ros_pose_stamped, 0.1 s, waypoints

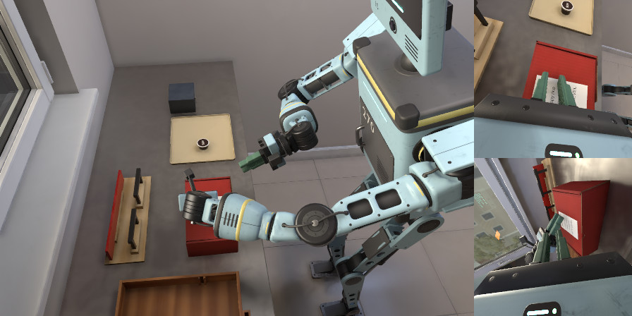R 477 -29 979, 91 17 -37, -38 1 -92, 13. L 623 15 902, -2 -70 -71, -100 1 2, 20. Base. Camera 585 735 1841, -8 -68 -73, -99 11 0
right_pose: {position: {x: 0.4774, y: -0.0289, z: 0.9785}, orientation: {x: -0.615, y: 0.556, z: -0.339, w: 0.445}}
right_gripper: {position: 0.0132}
left_pose: {position: {x: 0.6234, y: 0.0153, z: 0.9016}, orientation: {x: 0.654, y: -0.655, z: 0.261, w: 0.274}}
left_gripper: {position: 0.0202}
base: {forward: 0.0000, left: 0.0000, turn_left: 0.000}

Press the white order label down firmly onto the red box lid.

right_pose: {position: {x: 0.4771, y: -0.0286, z: 0.9782}, orientation: {x: -0.617, y: 0.553, z: -0.338, w: 0.447}}
left_pose: {position: {x: 0.6254, y: 0.0166, z: 0.8919}, orientation: {x: 0.652, y: -0.655, z: 0.268, w: 0.272}}
base: {forward: 0.0004, left: -0.0002, turn_left: 0.000}
